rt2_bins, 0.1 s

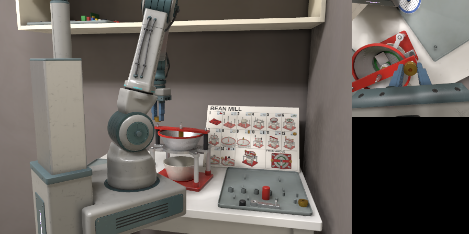R 335 278 255, 0 0 -100, -16 99 0, 29. Base. Camera -402 -861 495, 58 80 -17, 81 -59 0

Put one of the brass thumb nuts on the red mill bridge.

0 128 128 128 128 128 128 254 128 128 128
